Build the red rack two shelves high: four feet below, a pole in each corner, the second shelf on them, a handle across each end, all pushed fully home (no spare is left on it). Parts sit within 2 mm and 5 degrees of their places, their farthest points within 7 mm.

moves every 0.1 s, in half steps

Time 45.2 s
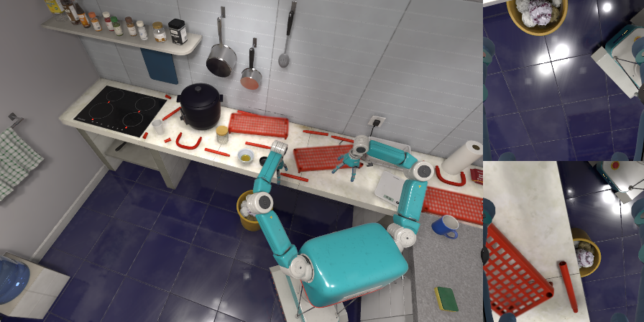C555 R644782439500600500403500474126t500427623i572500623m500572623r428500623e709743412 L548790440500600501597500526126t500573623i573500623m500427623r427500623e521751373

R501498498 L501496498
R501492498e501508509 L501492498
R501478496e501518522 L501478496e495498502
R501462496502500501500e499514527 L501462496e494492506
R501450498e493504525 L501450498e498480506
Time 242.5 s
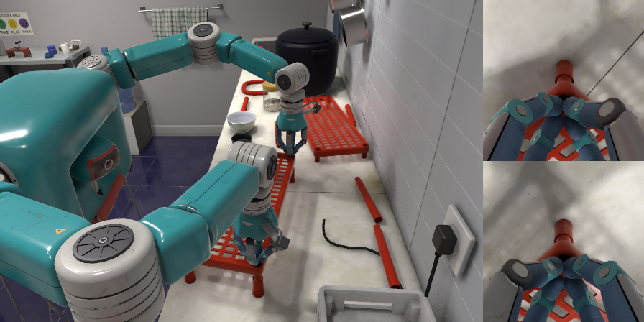C531 R499631374500600500404500528006t500490624i508500623m500510624r491500623e461572312 L528631472501600500596499472004t500509623i509500624m500491623r491500623e469563515

R498512499 L497514501
R500514500 L498516499
R500520500t500502499m500499499 L498518499i499500500r501500500
R500528500m500498499 L498524499499500502500i499500500r501500500
R498532499t500503499 L498530499i498500500r501500500
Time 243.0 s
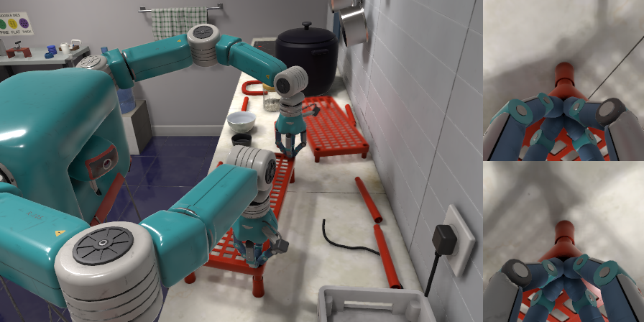C531 R499633374502600501404501528003t500492623i508500623m500508622r492500623e461573312 L527633472502600500596498472003t500509623i508500623m500492623r492500623e469564515

R498536499m500499501r499500501 L498534499m500500502r501500500
R498540499t500502500m500500502r498500502 L498538499i499500501
R498538499t500501500r497500503 L498538499i499500502m500500502
hold
hold
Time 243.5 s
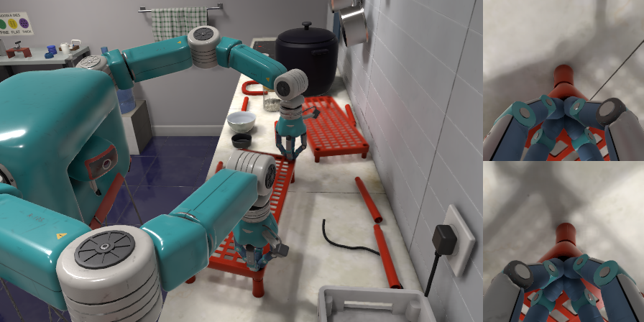C531 R499635374502600501404502528001t500492623i508500623m500507622r493500622e461574312 L528635472502600500596498472003t500509623i507500623m500493623r492500623e470566514

R497526498t500499499m500502501r498500501 L496526500i504500500m500497501r499500500
R497512498m500504502r497500502 L496512500i506500500m500496502
R498496499m500506503r496500503e500490500 L497496501i508500500m500497501
R498478499m500508504r494500503 L497476501i504500501m500498501e497484501
R496464500t500501500m500503502r495500503 L496462500i501500501m500499501
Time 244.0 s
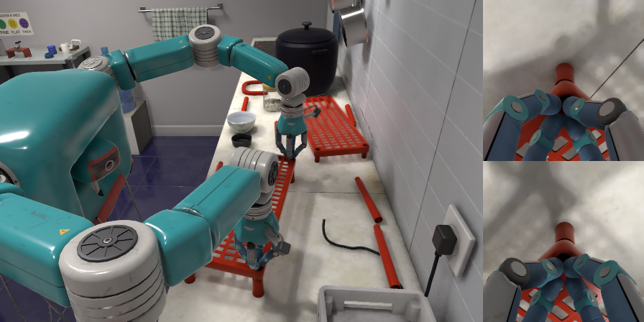C531 R499633374500600500404500528008t500491623i509500623m500512625r489500625e461572312 L528632472501600500596499472005t500509623i512500623m500491623r491500623e469564515

R496468500m500498499r499500500 L497466498i497500500
Rr503500499
Rr504500498 Li497500500
Rm500498499
R495496501 L493496500
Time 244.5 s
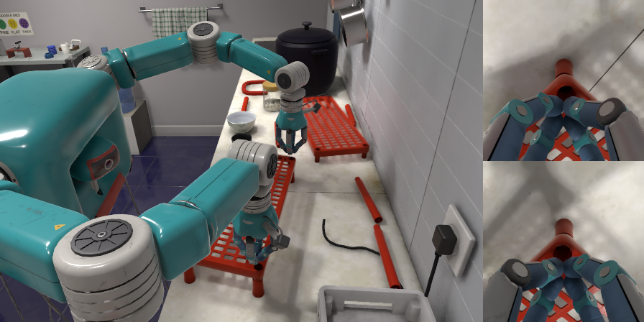C531 R499630374500600500404500528005t500491623i509500623m500509624r491500624e461570312 L528630472501600500596499472005t500509623i509500624m500491624r491500623e469562515

R475494506 L475496506
R453494512 L452496514
R430494519 L428496520
R416494525 L414496524
R408494527 L407496524
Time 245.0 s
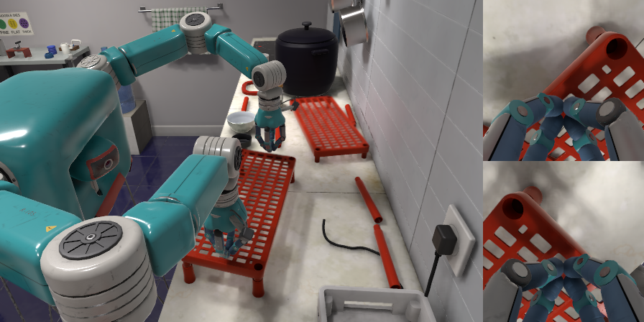C531 R485630378501600500404501528004t500491623i509500623m500509623r491500624e460569310 L513630476502600500596498472005t500509623i509500624m500491624r491500623e463558527

R409496525 L407498524499500502500
R415500522500500500500 L413502521
R428504520 L426504519
R450506514 L448506513
R469508509 L470508508e489496510
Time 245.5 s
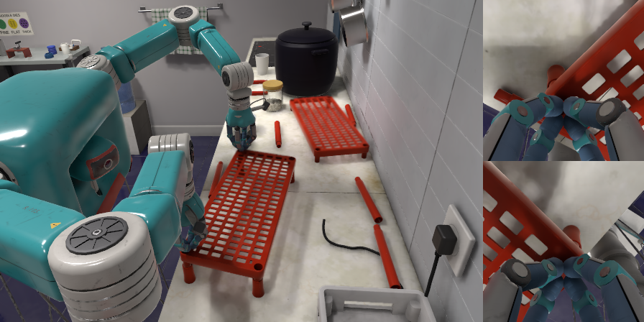C531 R464631384501600500404501528004t500491623i509500623m500509623r491500624e461569312 L492631482501600499596498472005t500509623i509500624m500491624r491500623e453555540

R486512504 L485512503
R496514500 L496512500
R498514499 L500514500
R500514500 L500518500r501500500
R500520500 L501524503
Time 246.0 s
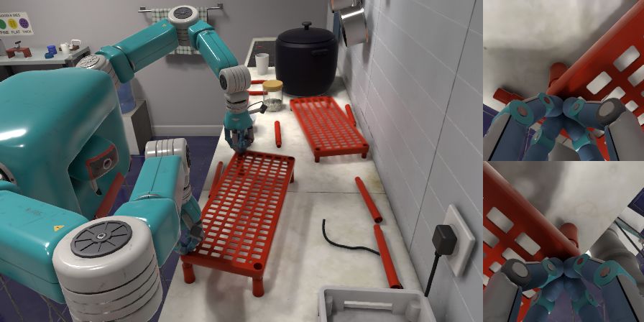C531 R463633385501600501404501528003t500491623i509500623m500508623r492500622e461571312 L491633482502600499596498472003t500508623i509500624m500492623r492500622e453555540

R499524497 L499528502m500499501r500500502
R499528497r499500502 L499532502t500501501i499500499
R501532498t500501501m500501502 L499536502t500502503m500498502
R501534498 L501540503t500503503m500497502r498500503
R502536497t500500503m500502503r498500503 L501542503
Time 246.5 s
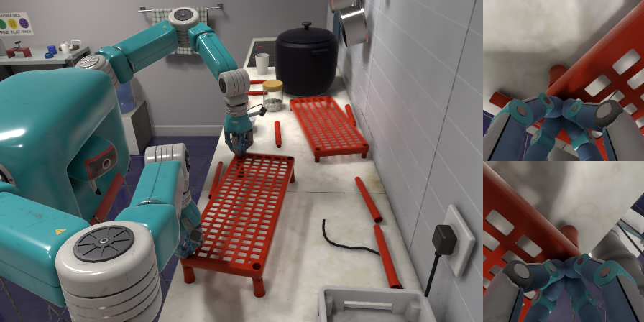C531 R462636385502600501404502527002t500493623i509500623m500508624r493500623e461573312 L491636482503600499596497472002t500506623i508500623m500491624r494500623e453556540

R502536497t500498501m500500499r498500501 L501544503t500504501m500501499r496500501
R504536498t500496501i499500500r497500501 L502542501t500506502i500500501m500501498r495500502
R504534498498500503500t500494501r496500501 L503538502t500507503r493500502
R507498500500500500500t500493502r495500501 L507500500499500502500t500509504m500502498r491500504
Rt500492504r494500503 Lt500510505i502500502m500502499r490500505
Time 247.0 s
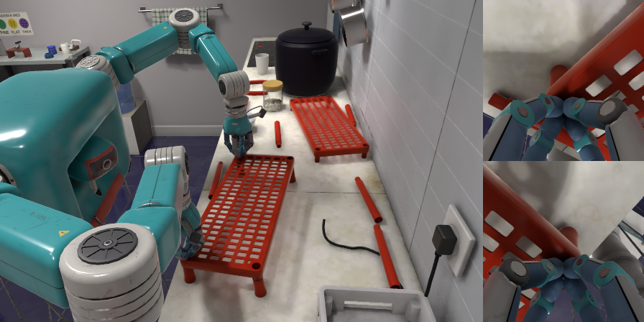C531 R463637385503600501404503527006t500489623i508500623m500509623r490500623e462574313 L491636482503600498596497472006t500510623i508500624m500491622r489500624e453557540

Rr497500502 Lt500508505m500501500r495500503
Rt500499502i501500500r501500500 Lt500505504i501500500r500500501
Rt500503501r505500499 Lt500502503i500500499r503500500
R501498498501500503500t500507499m500499500r504500499 L500502500t500499501r507500498
R498486499500500504500t500508498 L497492501502500504500t500498499r504500498
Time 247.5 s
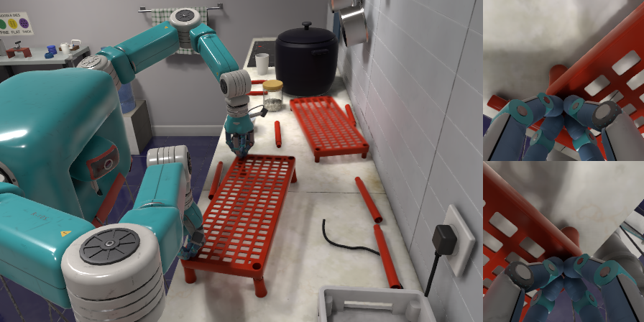C531 R463637385502600501404501528003t500492624i509500623m500509623r491500624e461574312 L492636482503600499596497472005t500510625i509500624m500491623r491500624e453557540

R498474499498500503500t500507497r501500500 L496482500t500498498
R499466497t500501499i499500500 L497474498501502503500t500498497i499500500r500500499
R498472496499500502500t500499499 L497476501t500500499
Rr501500499 L499488502502500501500
R499496502t500499499 L500496500
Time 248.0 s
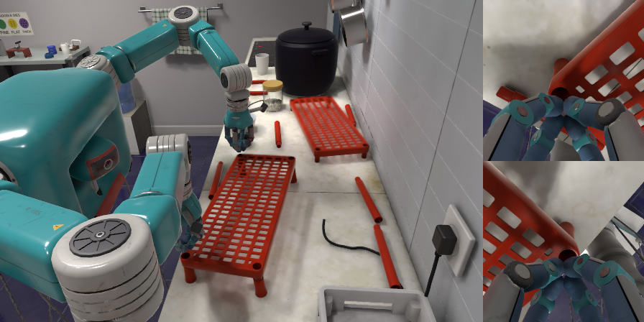C531 R463631384500600500404500527004t500492624i509500624m500509623r491500624e461570312 L491632482500600500596500472004t500509624i509500624m500491623r491500623e453555540

hold
hold
L497498501
hold
Rt500501500 L497500501
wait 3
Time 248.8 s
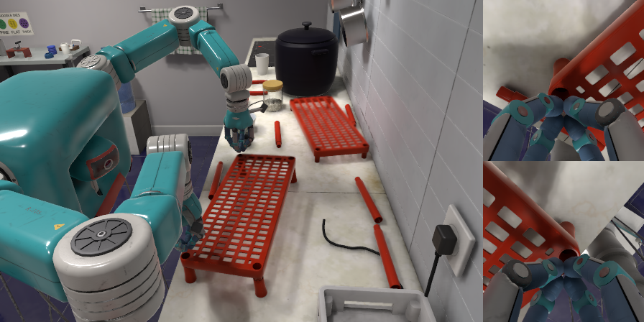C531 R463631384500600500404500527004t500491624i509500624m500509623r491500623e461570312 L491632482500600500596500472004t500509624i509500624m500491623r491500623e453555540

R523498493 L522496494
R549498485 L548494486
R572500477 L571494479
R585500474 L584494475499500497500
R591500472 L591496475e541514443
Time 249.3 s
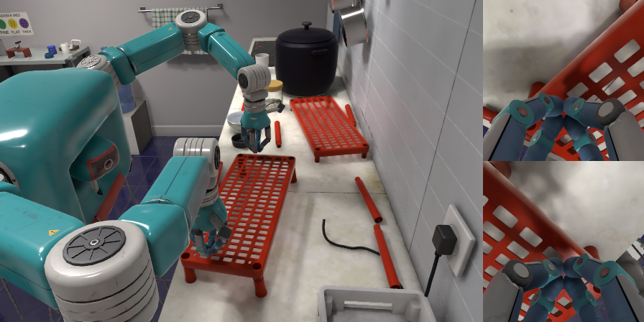C531 R478631380500600500404500527004t500491624i509500624m500509623r491500623e460571310 L506631478501600500596499472004t500509624i509500624m500491623r491500623e460557532

R590502474 L591498475e540516436
R579506477 L584500475
R565508480 L572504480
R542508488 L549504487
R520512493 L527506493499500497500
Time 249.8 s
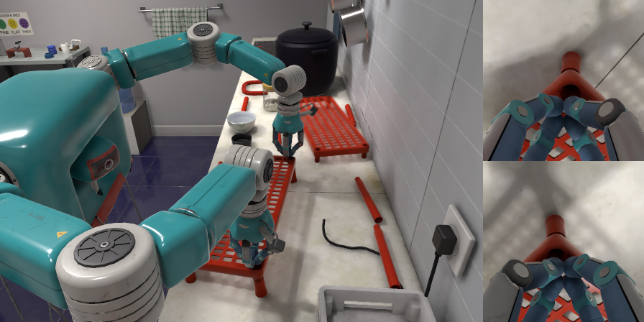C531 R498633374500600500404500527004t500491624i509500624m500509623r491500623e461573312 L526633472500600500596500472004t500509624i509500624m500491623r491500623e469563515

R505512499 L511510497
R500512500 L503512499
R497514501 L500514500
R497520501 L498516499
R497526501t500499500i500500499r499500501 L497522501
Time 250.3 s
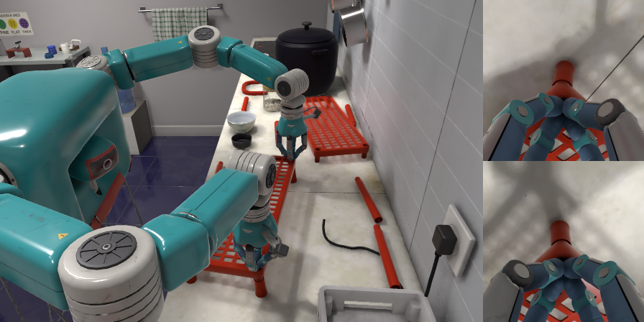C531 R499635374501600500404501527002t500492623i508500623m500508622r492500622e461574312 L528635472502600499596498472003t500508623i509500624m500491623r491500623e470565514

R496530500m500501501r498500502 L497528501
R494536499i501500500m500502503r497500503 L496534502t500502501r500500501
R494540499r497500503 L494540503t500503502r500500502
R494546499i501500501r497500503 L492546505t500504503m500500501
R491546499 L492548505m500499502
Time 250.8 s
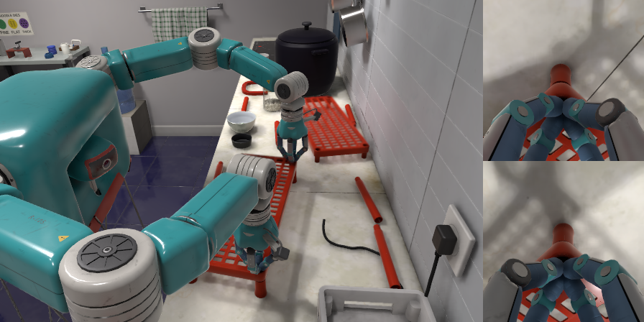C531 R499637374502600501404502527002t500491623i508500622m500506622r493500622e461576312 L529636471504600498596496472002t500508623i509500624m500492622r493500622e470567514

R491542499 Lt500505504r498500503
hold
hold
R504502500500500500500 L504502500500500500500t500501499m500499500r497500500
Lt500502498r495500500
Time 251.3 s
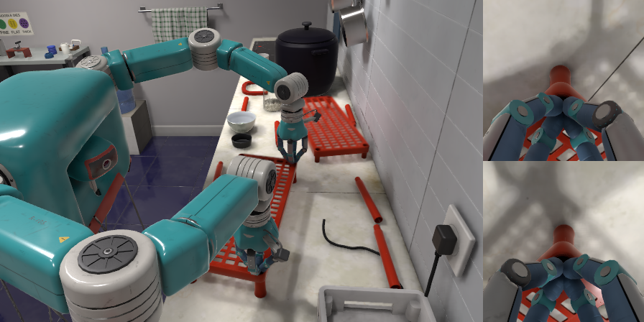C531 R500638374502600501404502527003t500491623i509500623m500507623r492500623e461576312 L529637471504600498596496472003t500509624i509500624m500492624r493500624e470567514

Rt500501500i499500500m500502500r499500500 Lt500501496r492500500
Rm500502499 Lt500500499i499500499r495500500
Rm500503499r500500499 Lt500499501
R498502499 Lm500499500r499500502
R494494499499500502500m500501501 L496490502501500503500r505500501
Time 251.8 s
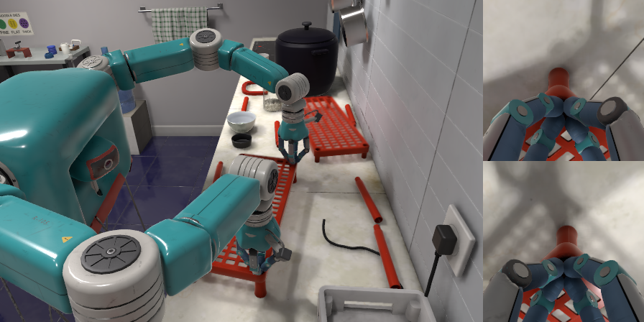C531 R500638374503600501404502527004t500491623i509500623m500509623r492500623e461576312 L530638471504600498596495472004t500509623i509500623m500492623r489500622e470567514

R491484499m500499501 L494476503t500499501r508500500
R491476499499502502500 L492466502501500503500t500499500r507500499
R488474500 L489466503502500504500r502500499
R493482500499500502500 L494478503m500501500r500500499
Lr499500500
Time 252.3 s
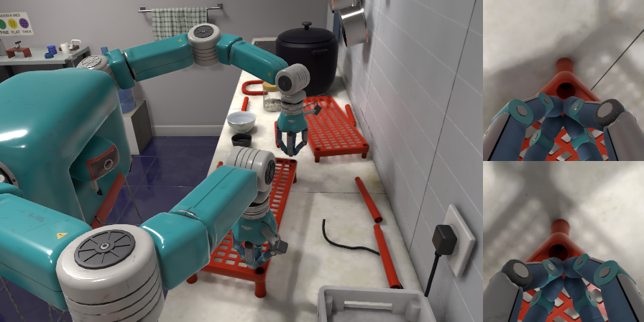C531 R499633374501600500404501528005t500491623i509500623m500509624r491500623e461573312 L528631472501600499596499472005t500509624i509500623m500491623r492500624e469564514

R497498501
hold
Lr500500499
hold
R492498502 L489498503
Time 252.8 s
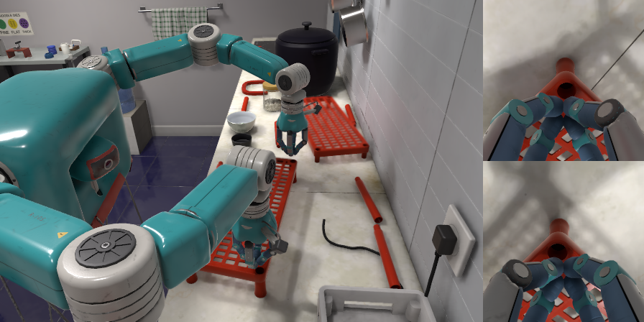C531 R498633374500600500404500528005t500491623i509500623m500509624r491500623e461573312 L528631472501600499596499472004t500508624i509500623m500491624r491500623e469564514

R470498508 L464498509
R444496516 L437496516
R422496521 L411496524499498502500r501500500
R411496524 L400496527
R408496527 L398498528
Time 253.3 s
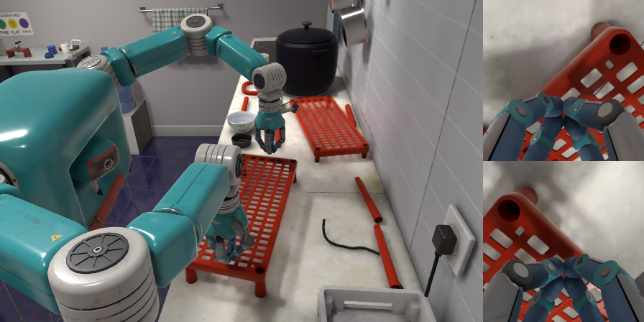C531 R485633378501600500404501528005t500491623i509500623m500509624r491500623e460573310 L513631476501600499596499473004t500508624i509500623m500491624r491500623e462558529

R410498526 L404502525
R421504523 L422508519
R439508517 L443514513
R462510510 L467516508e489496510
R481510505 L486516504
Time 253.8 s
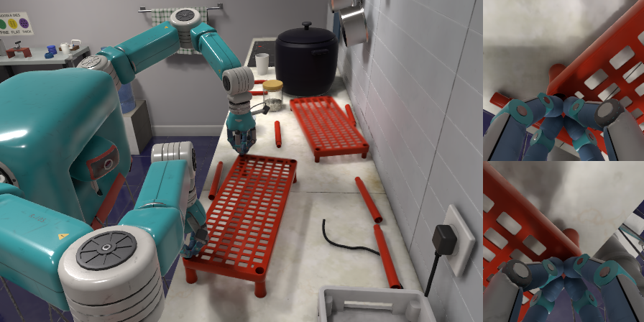C531 R464635384501600500404501528005t500491623i509500623m500509624r491500623e461574312 L492634482501600499596499473004t500508624i509500623m500491624r491500624e453556540

R492512502 L496514500
R497514501e501506503 L497516501
R499514502e501502498 L497516501
R497514501 L497520501
R500520500m500499499r500500501 L499526502t500501500
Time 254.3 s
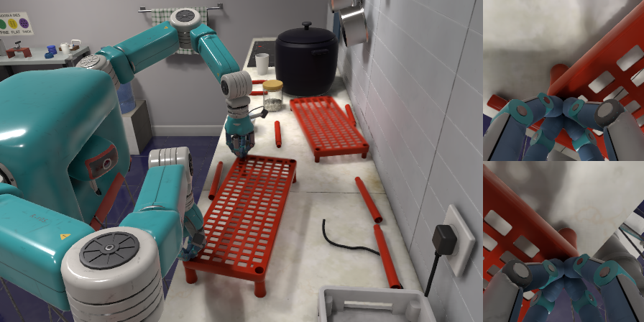C531 R463638384501600500404501528003t500492623i509500623m500509623r492500622e462575312 L492637482502600499596498472003t500508623i509500623m500492623r492500623e454557539

R500526500t500499501m500499499 L500532500501500503500
R498532499t500498502r499500502 L500538500t500502500
R498534499t500496503r499500502 L502540501t500502501m500500501r500500501
Rt500494504m500499500 L502536501t500503502m500500502r499500502
R507500500499500502500 L507502500500500500500
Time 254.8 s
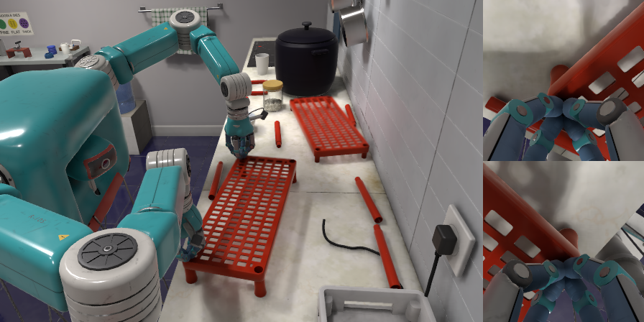C531 R463638385503600500404503528002t500493622i508500623m500509623r493500622e462576312 L492638482502600499596498472003t500508622i509500623m500491622r492500622e454558539

hold
R504504500t500499500m500499500r499500500 L504504500t500499500m500501500r499500500
Rt500500499 Lr499500500
Rt500500498r499500499 Lt500499500
Lt500498500m500501499r499500499
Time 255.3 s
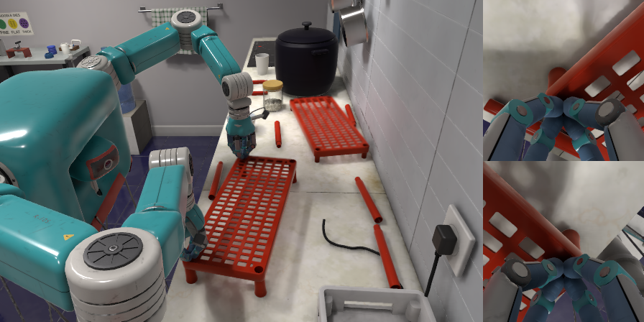C531 R464638385502600500404502528004t500491623i508500623m500509624r491500623e462576313 L493638482502600498596497472004t500508623i509500623m500491624r492500623e454558539

R498496499r500500499 L497498501501500503500
R498488499501500503500t500501501 L495490501
R498482499r501500500 L495484501501500503500r501500500
R497480498502498501500r501500501 L496482500502500501500t500500499
L498488499
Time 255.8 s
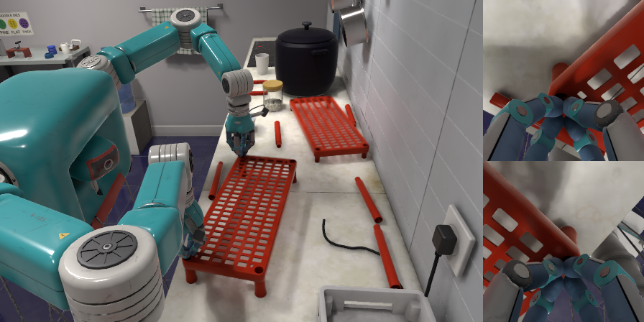C531 R464635384501600500404501527004t500491624i509500623m500509624r491500623e461574312 L492635482501600499596499472003t500508624i509500623m500491624r491500623e454556539

R498494499 Lr501500500
hold
hold
L497496501
Lt500503500i503500500m500497499r497500500
R498490499 L498488499t500512500i512500500m500488499r489500500
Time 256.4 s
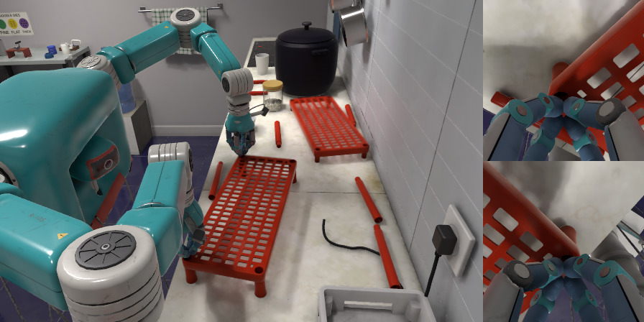C531 R464635384501600501404501527004t500491624i509500623m500509624r491500624e461574312 L492635482500600500596499472005t500509623i509500623m500491624r491500623e453556539

R499478495 L498478499t500520500i520500500m500480500r481500500
R499462478 L494474499500510500500t500524500i526500500m500474500r474500500
R499450462 L492476498500520500500t500527500i528500500m500472500r471500500
R499442443 L490482497499528502500t500522500i524500500m500476500r476500500
R499438427 L489488496499534502500
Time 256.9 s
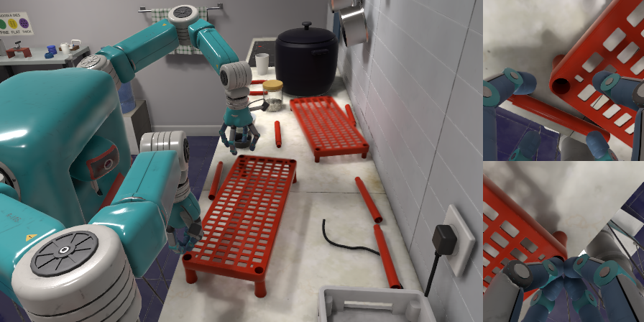C531 R464626378501600501404501527004t500491624i509500623m500509624r491500624e455567304 L491630482500600500593500463062t500539624i537500623m500463623r463500623e452554540

R498438417 L486496496500536500500
R498440413 L486498496500536500500
R498444417 L486498496499538502500r498500500e500498500
R497450426 L486498496499538502500e500498500
R499462446 L486498496500536500500
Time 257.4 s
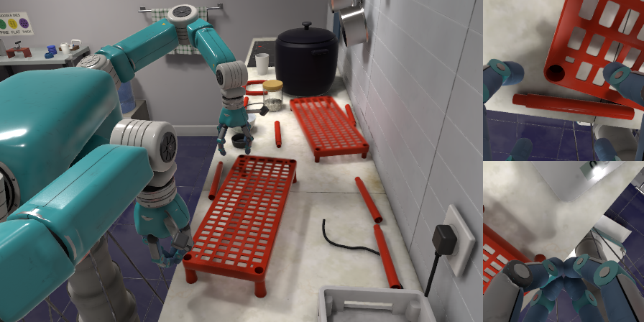C531 R463609354501600501404501527004t500491624i509500623m500509624r491500624e433557287 L487629481499600500572501430083t500549623i548500623m500452623r452500623e452554541

R500474465 L488500497500536500500
R500486481 L489500496499536502500
L488500497499536502500
L486498496498536499500
L486498496498538499500
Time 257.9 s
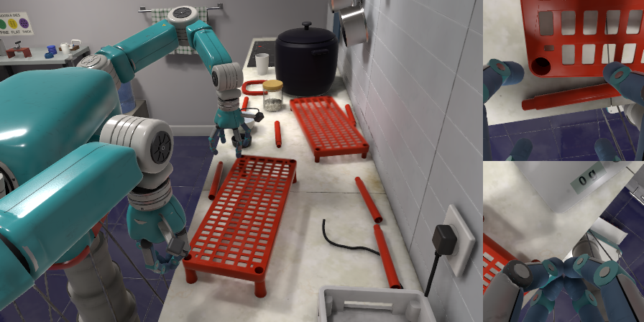C531 R463606349501600501404500527004t500491624i509500623m500509624r491500624e428556284 L484630480499600500544500410084t500549623i548500623m500452623r451500623e452555541

L488498497500538500500
L488500497500536500500e500494496
L487500495497536501500e498494499
L487498495497536501500e499502502
L488498497500536500500
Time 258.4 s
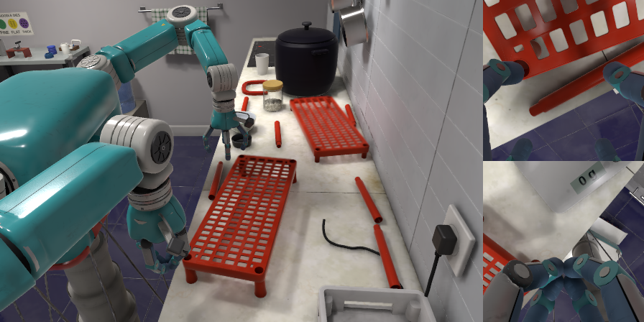C531 R463606349501600501404501527004t500491624i509500623m500509624r491500624e429556284 L481630479498600500509500400084t500549623i548500623m500452623r451500623e451555541

L487500499500536500500
L486498496498536499500
L488498497498536499500
L488500497500538500500
L488500497500538500500
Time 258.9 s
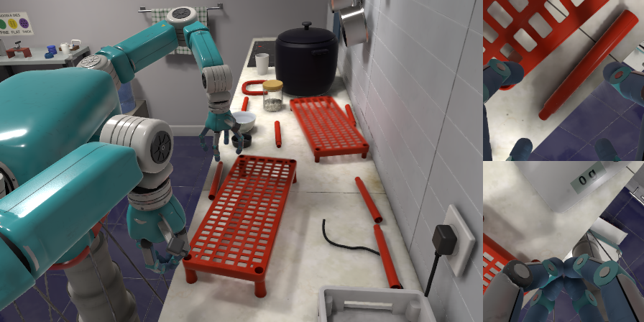C531 R463606349501600501404501527004t500491624i509500623m500509624r491500624e429556284 L478630478499600500474500403084t500549623i548500623m500452623r451500623e451556542

L488500497498536499500
L488500497498536499500
L488498497500536500500
L488498497500536500500e500498500
L488502497498536499500e498494499
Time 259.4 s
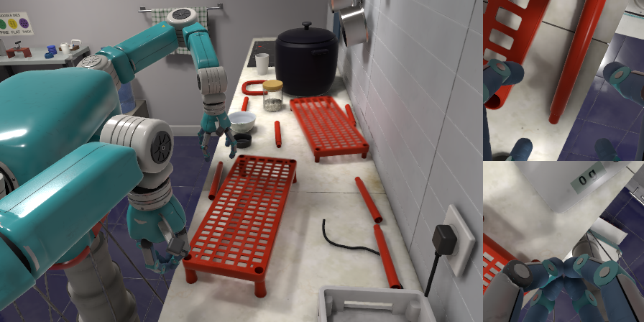C531 R463606349501600501404500527004t500491624i509500623m500509624r491500624e429556284 L475631477499600500442500418084t500549623i548500623m500452623r451500623e451556543

L488504497498536499500
L489510498500532500500
L492518498500526500500
L494522499500514500500
L496522500
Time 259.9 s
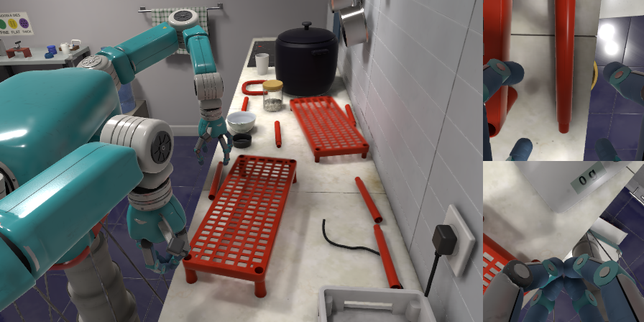C531 R463606349501600501404500527004t500491624i509500623m500509624r491500624e429556284 L473635477500600500423500436084t500549623i548500623m500452623r451500623e451558542

L496514500
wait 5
L500496500
hold
hold
L500514504499502497500t500497500i497500500m500503500r503500500
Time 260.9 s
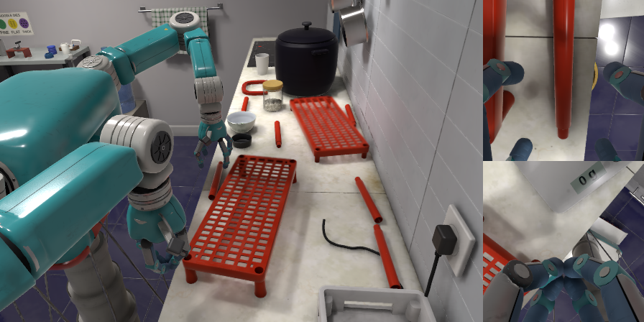C531 R463606349501600501404500527004t500491624i509500623m500509624r491500624e429556284 L472637477500600500423500436084t500549623i548500623m500452623r451500623e452559542

L499534506t500495500i495500500m500505500r505500500
L498548508
L500552507t500495500i495500500m500505500r505500500
L500546504499500497500t500495500i495500500m500505500r505500500
L498538503t500495500i495500500m500505500r505500500
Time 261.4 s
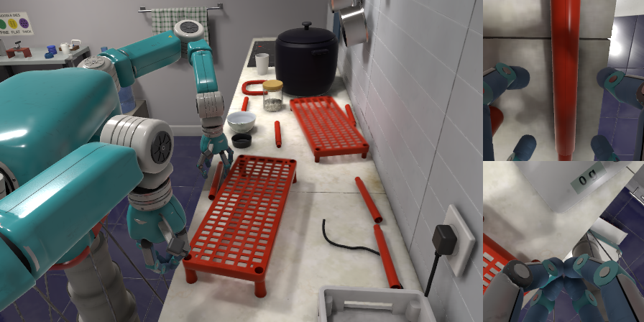C531 R463606349501600501404500527004t500491624i509500623m500509624r491500624e429556284 L473650478502600500423501437071t500542623i542500623m500458623r457500623e453566542

L497526501t500495500i495500500m500505500r505500500
L498516499t500495500i495500500m500505500r505500500
Lt500495500i495500500m500505500r505500500
L499500502t500495500i495500500m500505500r505500500
Lt500495500i495500500m500505500r505500500
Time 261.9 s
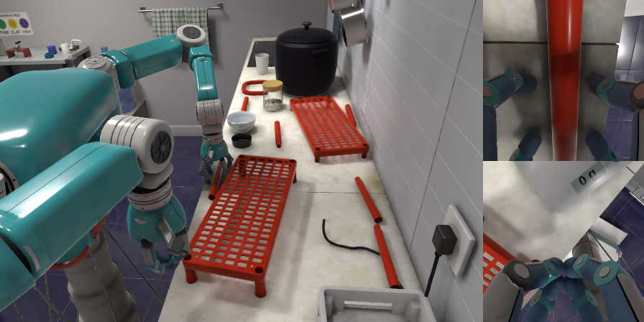C531 R463606349501600501404501527004t500491624i509500623m500509624r491500624e429556284 L473654478502600499423501437057t500534623i536500623m500464623r464500623e454569542

Lt500494500i495500500m500505500r505500500
Lt500494500i495500500m500505500r505500500
Lt500494500i495500500m500505500r505500500
Lt500494500i495500500m500505500r505500500
Lt500494500i495500500m500505500r505500500
